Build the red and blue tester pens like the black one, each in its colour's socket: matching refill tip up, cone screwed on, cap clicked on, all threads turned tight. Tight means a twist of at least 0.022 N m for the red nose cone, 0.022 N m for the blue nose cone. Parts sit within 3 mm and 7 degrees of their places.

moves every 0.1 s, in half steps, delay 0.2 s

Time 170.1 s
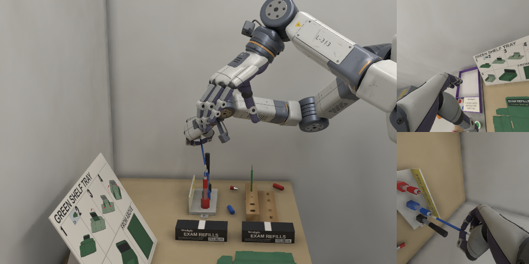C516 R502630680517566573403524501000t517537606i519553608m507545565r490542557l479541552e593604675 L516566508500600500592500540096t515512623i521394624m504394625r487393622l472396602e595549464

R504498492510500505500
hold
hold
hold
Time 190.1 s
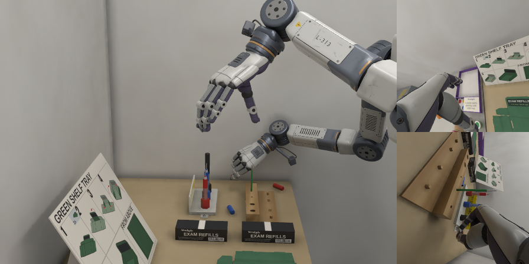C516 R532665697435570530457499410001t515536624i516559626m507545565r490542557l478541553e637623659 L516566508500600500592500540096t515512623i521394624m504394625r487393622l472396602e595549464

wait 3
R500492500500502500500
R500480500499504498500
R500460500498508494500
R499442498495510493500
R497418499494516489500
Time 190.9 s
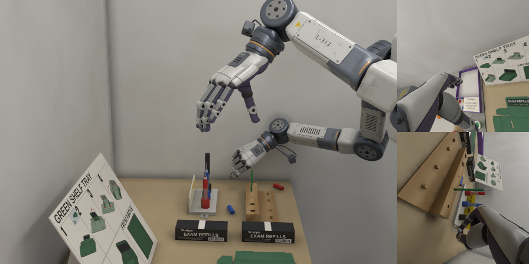C516 R532663697436570531455499411001t515536624i516559626m507545565r490542557l478541553e637623660 L516566508500600500592500540096t515512623i521394624m504394625r487393622l472396602e595549464

R497404497493520486500
R490400489485530482500
R483412476478540480500
R475440466469550479500
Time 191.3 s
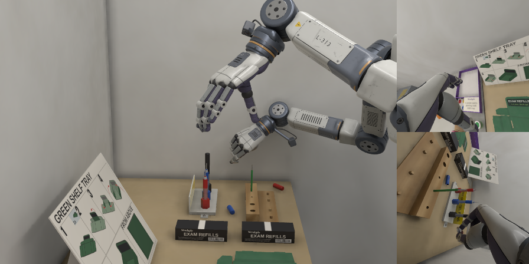C516 R532648697445576535446499416001t515536624i516559626m507545565r490542557l478541553e640619664 L516566508500600500592500540096t515512623i521394624m504394625r487393622l472396602e595549464

R470464458463556479500e460510502
R467484455458558479500e450520490
R467490455457558481500
R467492456457558481500
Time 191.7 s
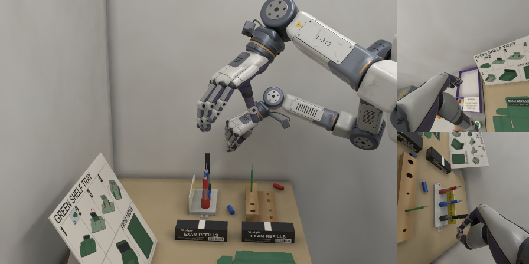C516 R528638690467589532422493438001t515536624i516559626m507545565r490542557l478541553e636616668 L516566508500600500592500540096t515512623i521394624m504394625r487393622l472396602e595549464

R469492456458558483500
R471494455457556488500
R472496457457556492500
R474498456454558497500
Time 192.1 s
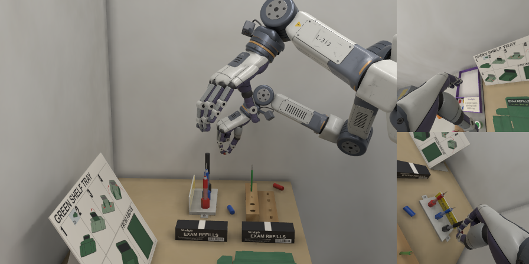C516 R523636681487598515404492473001t515536624i516559626m507545565r490542557l478541553e625620665 L516566508500600500592500540096t515512623i521394624m504394625r487393622l472396602e595549464

R475498460455558504500
R477502459454556508500
R480504461456556514500t502508498r499501500
R481504460459556517500
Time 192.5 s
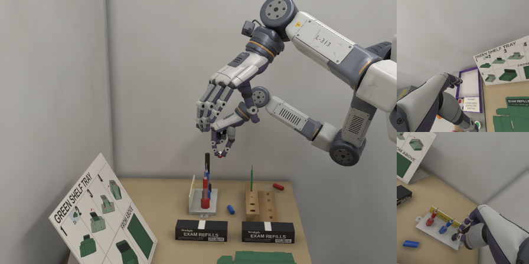C516 R518636673489599490401490512001t515536624i516559626m507545565r490542557l478541553e618626657 L516566508500600500592500540096t515512623i521394624m504394625r487393622l472396602e595549464

R481506460461556520500
R482508462461556522500e511530411
R484508461460556525500e530520434
R486508460460556525500e541514449
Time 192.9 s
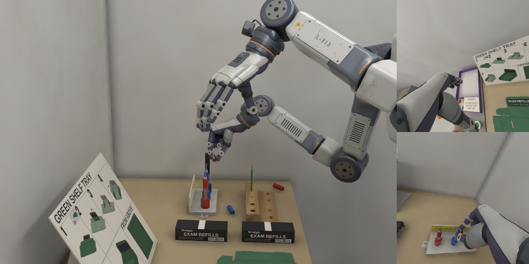C516 R513637664471591471414488549001t516536625i516559626m507545565r490542557l478541553e616634641 L516566508500600500592500540096t515512623i521394624m504394625r487393622l472396602e595549464

R486508460462554524500e537512449
R485508463466550523500e525510446
R486508467469544520500e518508449
R489506474476532515500e510506458
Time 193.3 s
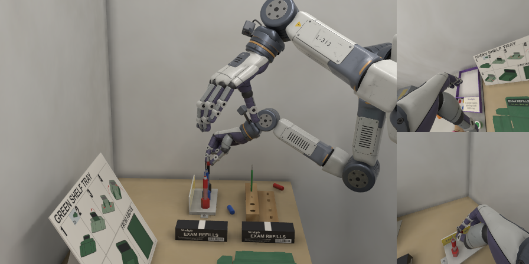C516 R510638657446576465439492579001t516536625i516559626m507545565r490542557l478541553e621637629 L516566508500600500592500540096t515512623i521394624m504394625r487393622l472396602e595549464

R494504483484520510500e504502471
R497502492493510505500e501502485
Re500500494
hold
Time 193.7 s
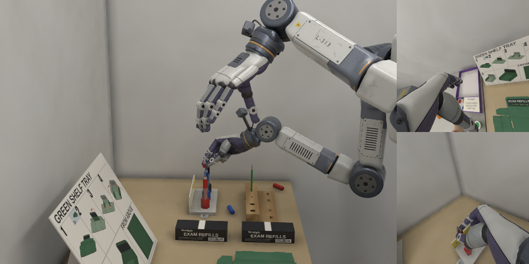C516 R507638652433566467455500589001t516536625i516559626m507545565r490542557l478541553e624638621 L516566507500600500592500540096t515512623i521394624m504394625r487393622l472396602e595549464

hold
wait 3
R501504502e505500509
R501512502e513498519
R501522502t500507498e521496529
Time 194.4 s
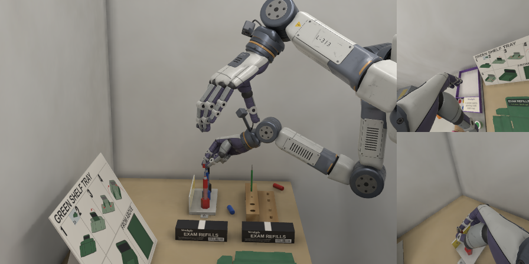C516 R507638652432566467456500590001t516536625i516559626m507545565r490542557l478541553e624638620 L516566508500600500592500540096t515512623i521394624m504394625r487393622l472396602e595549464

R501530502e524494532
R501532502e522494531
R500532500e519496523
R499522498500502500500e512498515
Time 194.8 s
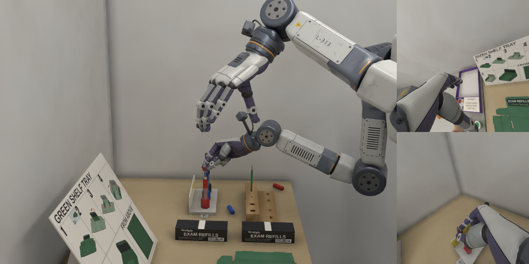C516 R507642653432566467456500590001t516536625i516559626m507545565r490542557l478541553e627638624 L516566508500600500592500540096t515512623i521394624m504394625r487393622l472396602e595549464

R499514498500506500500e506498506
R501506497500514500500e501500491
R503504497500522500500e498504475
R502502495498526501500e492506465
